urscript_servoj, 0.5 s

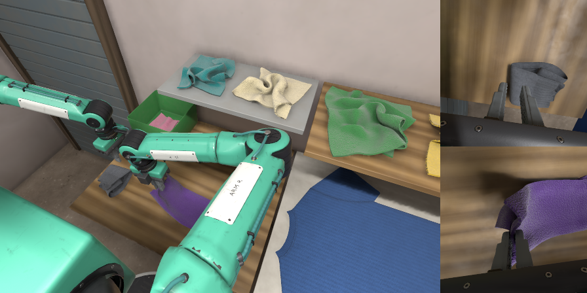R joints 83 8 -104 107 -101 86 -84, 424 43 106, 2 -13 -99, 9 -99 13, 7. L joints 93 54 -115 121 80 -70 -22, 473 249 115, 0 -1 -100, -100 0 0, 20. Torso joints 689. Base. Camera 119 -328 808, 60 27 -75, 41 -91 -1
servoj([1.4468, 0.1475, -1.8132, 1.8729, -1.7672, 1.4931, -1.4674]) # right
rq_move(239) # right
servoj([1.6272, 0.9455, -2.0004, 2.1069, 1.3937, -1.2156, -0.3855]) # left
rq_move(208) # left
set_torso([0.689])
set_base([0.000, 0.000, 0.0000])

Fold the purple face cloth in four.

servoj([1.4227, 0.1075, -1.8292, 1.8290, -1.7849, 1.4840, -1.4641]) # right
rq_move(238) # right
set_base([0.000, 0.000, -0.0002])
